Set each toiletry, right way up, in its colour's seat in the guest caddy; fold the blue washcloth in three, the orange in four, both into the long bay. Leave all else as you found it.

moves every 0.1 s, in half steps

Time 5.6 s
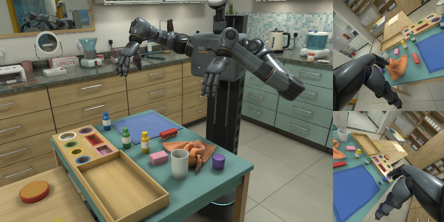C524 R462578545501600500445501417096t517487622i529606624m506607625r482607621e460540656 L551587498501600500555500583096t517513622i529394623m506393625r482393621e639592511

hold
R500496500 L500496500
R500488500e500488500 L500488500e500488500
R500474500e500474500 L500474500e502474500
R502462500e500462500 L502462500e502462500
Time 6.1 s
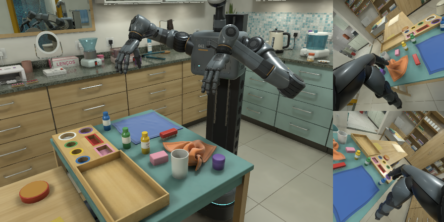C524 R462574545501600500445501417096t517487622i529606624m506607625r482607621e460537656 L551583497500600500555500583096t517513622i529394623m506393625r482393621e639589511

R502454500e500458500 L502454500e498458498
R500452500e500460500 L500452500e494458497
R500456500e500462500 L500456500e496460499
R500460500e500460500 L500458500e500460500
R500460500e500458500 L500460500e500458500
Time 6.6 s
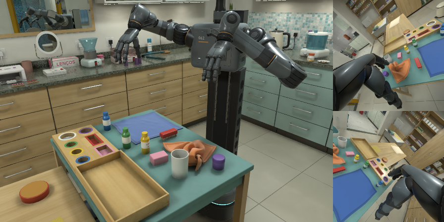C524 R462562545501600500445501417096t517487622i529606624m506607625r482607621e460526655 L551570497501600500555500583096t517513622i529394623m506393625r482393621e638577510

R500458500e500460500 L500460500e500460500
R500460500e500460500 L500460500e500460500
R500462500e500460500 L500460500e500460500
R500460500e500460500 L500460500e500460500
R500458502e500460500 L500460500e500460500
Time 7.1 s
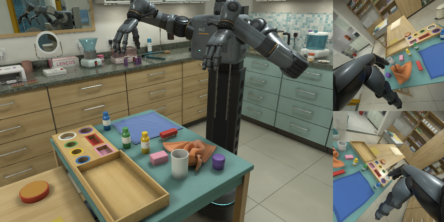C524 R462551545501600500445501417096t517487622i529606624m506607625r482607621e460515655 L551559497501600500555500583096t517513622i529394623m506393625r482393621e638566510

R502460502e500460500 L500460502e500460500
R502460500e500460500 L500460502e500460500
R500462500e500460500 L500462500e502462500
R500462500e500460500 L500462500e502460500
R500462500e500460500 L500462500e502460500
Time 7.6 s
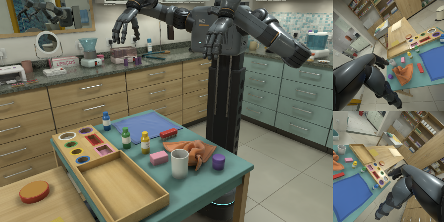C524 R462540545501600500445501417096t517487622i529606624m506607625r482607621e460504655 L551549498501600500555500583096t517513622i529394623m506393625r482393621e638555510

R500468500e500462500 L500468500e506464503
R500482500e500472502 L502482500e505476505
R500494500 L502494500
hold
hold
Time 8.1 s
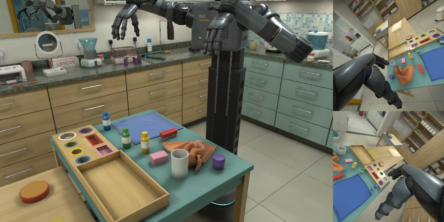C524 R462537545501600500445501417096t517487622i529606623m506607625r482607621e460498656 L552545498501600500555500583096t517513622i529394623m506393625r482393621e639550511

hold
hold
B500500502
L500498500 B500500509
B500500522
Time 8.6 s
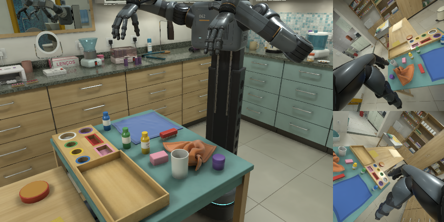C524 R463537543501600500446501416096t517487622i529606623m506607625r482607621e460498655 L553545497501600500554500584096t517513622i529394623m506393625r482393621e639550511

R502498498 L502500498 B500500536
R505498497 B500500549
B500500559
R505500497 L504500499 B500500566
B500500571
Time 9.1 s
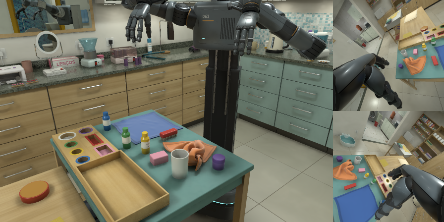C524 R483537520501600501464501407096t517487622i529606623m506607625r482607621e456498631 L580545493501600500535500594096t517513622i529394623m506393625r482393621e659550524

B500500575
B500500576
R502498500 B500500574
B500500570
B500500563
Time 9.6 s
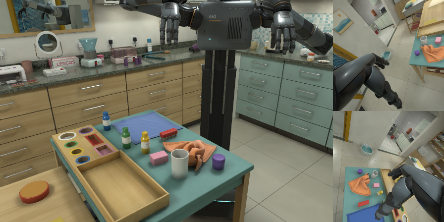C524 R515537496500600501491501400096t517487622i529606623m506607625r482607621e459498595 L615545497501600500509500600096t517513622i529394623m506393625r482393621e684550548

B500500554
R496500501 B500500542
R496500501 B500500530
R496500501 L496498501 B500500516
R495500503 B502500505
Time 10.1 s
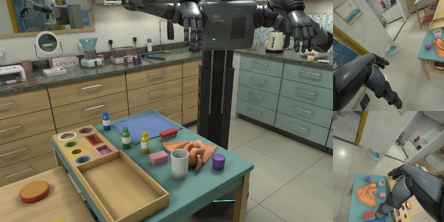C524 R530537488500600501503501400096t517487622i529606623m506607625r482607621e464498577 L630545501500600500497500600096t517513622i529394623m506393625r482393621e693550563

L496500499 B511500501
B523500503
B535500506
B546500508
B554501510
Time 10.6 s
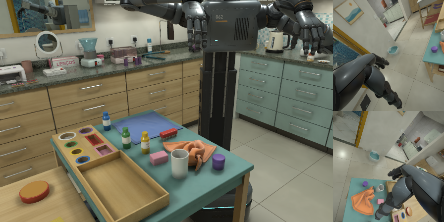C524 R533536471500600500505500400096t517487622i529606623m506607625r482607621e465498562 L633545485501600500495500600096t517513622i529394623m506393625r482393621e695550550

B559501512
B562501511
B561501509
B557501509
B550500509
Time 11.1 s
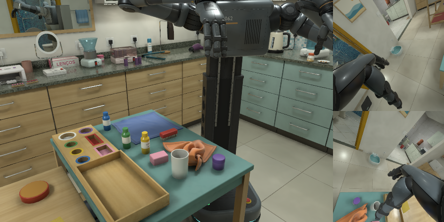C524 R541537436500600501509501400096t517487622i529606623m506607625r482607621e469498524 L640545454501600500491500600096t517513622i529394623m506393625r482393621e699550523

B542500507
B531500506
B519500504
B507500500
B502500493
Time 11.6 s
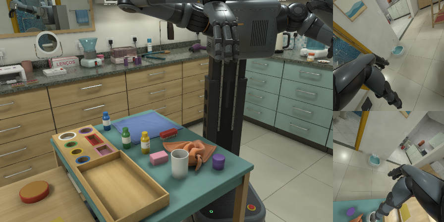C524 R544537423500600501510501401096t517487622i529606623m506607625r482607621e472498508 L643546443501600500489500599096t517513622i529394623m506393625r482393621e701550510

B501500484
B503500474
R497502495 L497500495 B505500464
B506500456
B507500447
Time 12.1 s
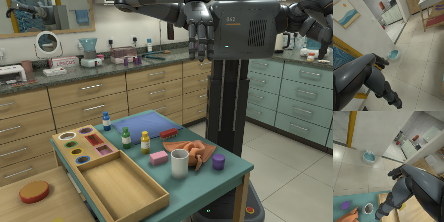C524 R527537428500600501498501400096t517487622i529606623m506607625r482607621e467498519 L628545435501600500502500600096t517513622i529394623m506393625r482393621e695550496

R497498504 L498500502 B508500441
R497498504 B508500435
R498500502 B509499429
L498500500 B510499424
B511499420
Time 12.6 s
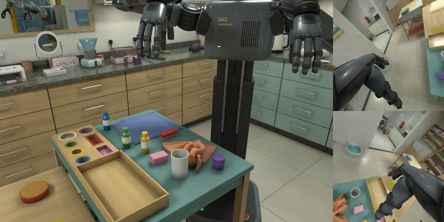C524 R494537444500600501472501404096t517487622i529606623m506607625r482607621e460498546 L594545425501600500527500596096t517513622i529394623m506393625r482393621e675550467

B511499419
B511499418
B511499418
B511499420
B511499423
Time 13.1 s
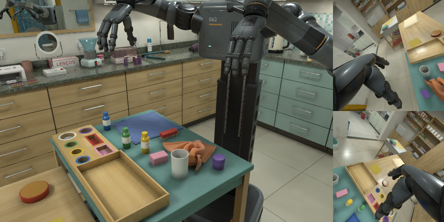C524 R463537472501600500445501417096t517487622i529606623m506607625r482607621e461498579 L552545424501600500555500583096t517513622i529394623m506393625r482393621e642550439

B510499427
B509499431
B508499438
B508499445
B507500452
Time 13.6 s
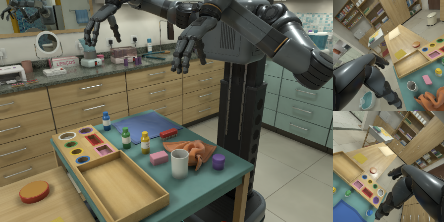C524 R445537500501600500426501432096t517487622i529606623m506607625r482607621e469498606 L520545432501600499573500568096t517513622i529394623m506393625r482393621e610550425

L502500498 B505500460
B504500470
R502498498 B503500479
L504498499 B502500489
R503500496
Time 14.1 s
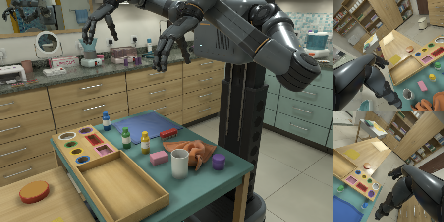C524 R440537511501600500421501439096t517487622i529606623m506607625r482607621e474498616 L509545437500600499579500561096t517513622i529394623m506393625r482393621e596550421

hold
hold
hold
hold
hold
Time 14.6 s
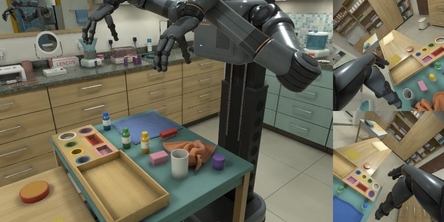C524 R440537510501600500421501439096t517487622i529606623m506607625r482607621e474498615 L509545436500600499579500561096t517513622i529394623m506393625r482393621e596550421

Rr500499500
Rr502482501
Rr504452490
Rr505437462
Rr503454450
